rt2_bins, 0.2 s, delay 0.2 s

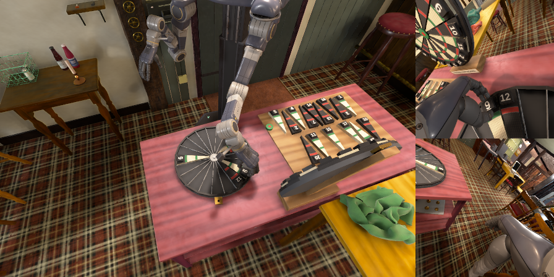R 335 -267 184, 0 0 -100, 100 0 0, 96, tips 15 -12 123, 21 106 124, 4 106 125, -13 107 122, -28 104 102. L 562 394 50, 1 0 -100, -3 -100 0, 27, tips 15 -25 125, 24 -67 125, 7 -67 126, -10 -43 56, -22 -42 51. Base. Camera 994 475 887, -49 -31 -82, -50 86 -3

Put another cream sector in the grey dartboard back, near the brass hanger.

0 128 128 128 128 128 128 0 128 128 128 128 128 128 128 128 128 128 128 128 128 128 128 123 129 142 128 128 132 157 128 128 128 128 128 128 127 128 128 128 128 131 129 129 131 128 128 128
